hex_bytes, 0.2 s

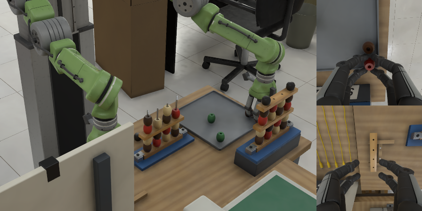R -113 888 990, 0 100 0, 74 0 68, 45, tips 18 -30 147, 18 31 146, -18 31 146, -18 -31 146. L 373 993 1396, 0 100 0, 79 0 61, 4, tips 19 11 147, 18 -10 146, -18 -11 146, -18 10 146. Base. Camera 1019, 1 57 82, 100 -3 0

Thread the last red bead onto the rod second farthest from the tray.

800800800800800800A388008008008008008008008008008008008008057FF7FE800800800FFF8007E47F38008177FC8008217F48007E17FE800800800
